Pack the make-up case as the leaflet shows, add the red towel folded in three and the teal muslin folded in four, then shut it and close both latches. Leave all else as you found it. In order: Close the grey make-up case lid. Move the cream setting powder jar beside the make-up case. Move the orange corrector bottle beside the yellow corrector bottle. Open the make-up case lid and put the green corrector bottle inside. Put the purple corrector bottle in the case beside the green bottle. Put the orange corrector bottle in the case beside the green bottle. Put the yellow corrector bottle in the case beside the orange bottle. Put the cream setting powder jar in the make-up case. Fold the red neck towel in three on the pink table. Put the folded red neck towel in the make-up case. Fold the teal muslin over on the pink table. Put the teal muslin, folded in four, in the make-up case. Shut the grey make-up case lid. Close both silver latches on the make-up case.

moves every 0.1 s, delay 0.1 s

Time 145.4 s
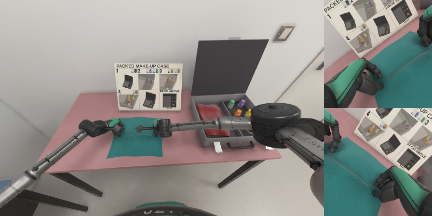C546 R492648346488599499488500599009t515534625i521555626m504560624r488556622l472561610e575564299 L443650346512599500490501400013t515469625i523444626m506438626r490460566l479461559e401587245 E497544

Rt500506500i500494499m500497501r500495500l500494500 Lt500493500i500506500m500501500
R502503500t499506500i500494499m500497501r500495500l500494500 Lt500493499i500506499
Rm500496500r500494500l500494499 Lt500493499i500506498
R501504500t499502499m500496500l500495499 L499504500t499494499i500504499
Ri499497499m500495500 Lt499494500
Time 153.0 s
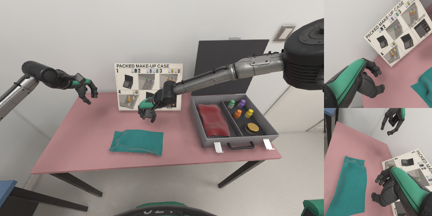C546 R484614343500600500415500553031t515524624i521570626m504570625r488570622l472572609e573522305 L419596357500600500489500401030t515476624i524431625m507431625r490460566l479461559e389566255 E497544

hold
R491513494500493500500t500497500i500502499m500503500r500503500l500503500e497518503
R483526489500485500500t500492500i500508499m500509500r500509500l500509500e490528505
R479532488499482500500t500491501i500509500m500509501r500510500e484533505
R478530489500482500500t500493500m500507500l500507500
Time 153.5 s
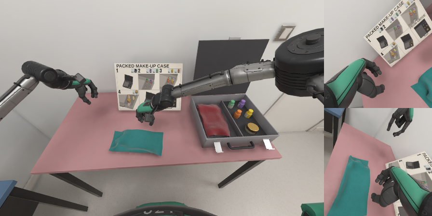C546 R481620341500600500410500544036t515521624i521572625m504573625r488573622l472575609e571528306 L419596357500600500489500401030t515476624i524431625m507431625r490460566l479461559e388566255 E497544

R479532488500482500500
R479532488500482500500m500501500l500501500
R481533489500483500500
R484534490500485501500
R490532494500491501500
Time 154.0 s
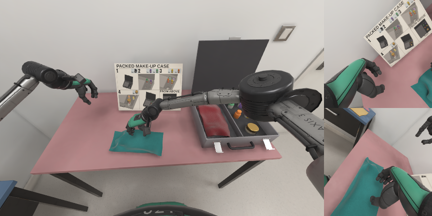C546 R469637335501600499401501513050t515515624i521579626m504580625r488580622l472582609e562549306 L419596357500600500489500401030t515476624i524431625m507431625r490460566l479461559e388566255 E497544

R496527498
R500519500
R501513500501500500500
R501507500
Re498499501
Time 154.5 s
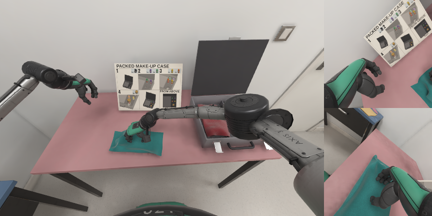C546 R466648334499600499400499505049t515514624i521578625m504578625r488580622l472582609e557561302 L419596357500600500489500401030t515476624i524431625m507431625r490460566l479461559e388566255 E497544

Ri500502500
hold
Rt501503500i500498500m500498500r500497500l500498500
R502505500t500505500i500496500m500496500r500495500l500496500
R502504500r500495500l500496500
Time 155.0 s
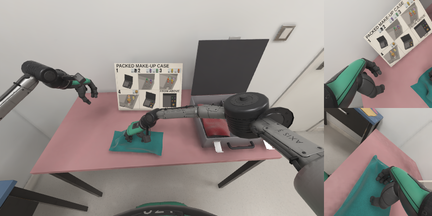C546 R466648334499600500400499505049t515514624i521578625m504578625r488580622l472581609e557560303 L419596357500600500489500401030t515476624i524431625m507431625r490460566l479461559e388566255 E497544

Rt500505500i500496500m500496500r500494500l500496500
R503503500t500504500i500496500m500496500r500494500l500495500
Rt500504500i500496500r500494500
R502504499t500504500i500496500m500496500r500494500l500495500
Rt500504500i500496500m500496500r500494500l500495500
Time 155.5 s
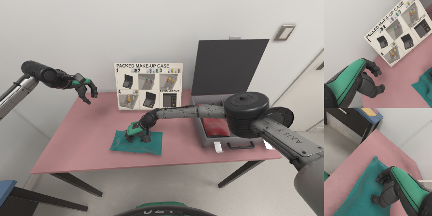C546 R466648334499600500400499505039t515519624i521573625m504572625r488571622l472574609e557560303 L419596357500600500489500401030t515476624i524431625m507431625r490460566l479461559e388566255 E497544

Rt500504500r500494500l500495500
R502504500t501504500i500496500m500496500r500494500l500495500
R502503500t501505500m500496500r500494499l500495500
Ri500497500r500494499l500495500
Rt500505500i500497500m500496500r500494500l500494500
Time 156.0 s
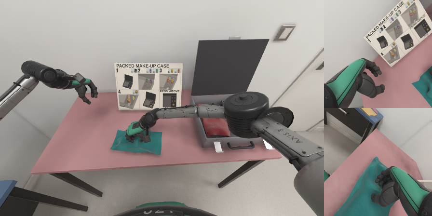C546 R466648334499600500400500505031t515522624i521569625m504567625r488561622l472567609e557559303 L419596357500600500489500401030t515476624i524431625m507431625r490460566l479461559e388566255 E497544

R502504500t500505500i500497500m500496500l500494500
Rt500505500i500497501m500496501r500495500l501494500
Rt500506500i500497501m500496501r500495500l501494500
R501503499t500506500i500496500m500496500r500495500l500494500
R502504499t500506500i500494500m500495500r500495500l500494500
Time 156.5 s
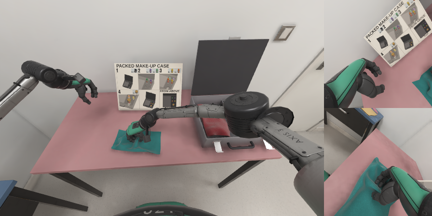C546 R466648334499600500400499505021t515528624i521565626m504561625r488553622l473558609e557559303 L419596357500600500489500401030t515476624i524431625m507431625r490460566l479461559e388566255 E497544

Rt500506500i500494500m500495500r500495500l500494500
Rt500506500m500495500l500495500
Rt500507500i500494500m500494500
Rt500503500i501494500m500494500
Rt500502499i501493499m500494499
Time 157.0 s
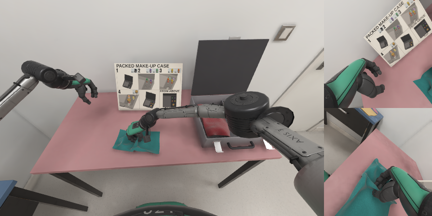C546 R466648334499600500400500506009t515533625i520558626m504555626r488547622l472549610e557559303 L419596357500600500489500401030t515476624i524431625m507431625r490460566l479461559e388566255 E497544

R502504500i500493499m500493499
Ri500494499
Ri500495499
Rt500510498i500496499m501498499
Rt502522493i499491496m501495497
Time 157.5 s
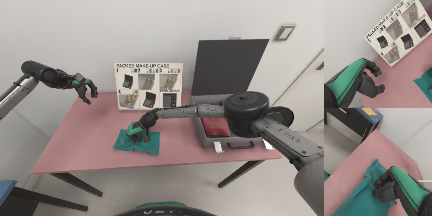C546 R466648334500600500400500505002t515532625i521550626m504548626r488547622l472549610e557559303 L419596357500600500489500401030t515476624i524431625m507431625r490460566l479461559e388566255 E497544

Rt503533487i498485493m501492496
Rt504534485i498483492m501491495
hold
hold
Rt504533485i501482492
